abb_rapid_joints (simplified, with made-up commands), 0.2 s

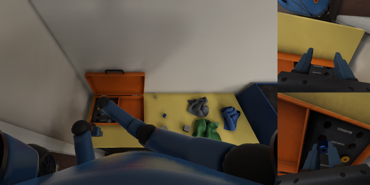R joints -52 31 55 -4 -77 24, 442 222 69, 15 8 -99, -48 88 0, 23. L joints 19 -28 131 2 -98 -18, 275 274 113, 10 0 -100, 0 100 0, 53. Torso joints 775. Base. Head 0 57. Camera 100 0 887, 54 0 -84, 0 -100 0
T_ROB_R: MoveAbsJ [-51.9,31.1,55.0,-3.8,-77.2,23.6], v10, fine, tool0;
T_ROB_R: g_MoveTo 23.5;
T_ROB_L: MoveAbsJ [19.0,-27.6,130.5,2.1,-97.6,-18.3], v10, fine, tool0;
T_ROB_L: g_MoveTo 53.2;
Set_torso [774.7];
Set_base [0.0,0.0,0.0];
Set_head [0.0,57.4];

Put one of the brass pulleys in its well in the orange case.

T_ROB_R: MoveAbsJ [-51.8,31.3,53.2,-3.8,-75.5,23.7], v50, fine, tool0;
T_ROB_R: g_MoveTo 17.9;
Set_base [0.0,-0.1,0.0];
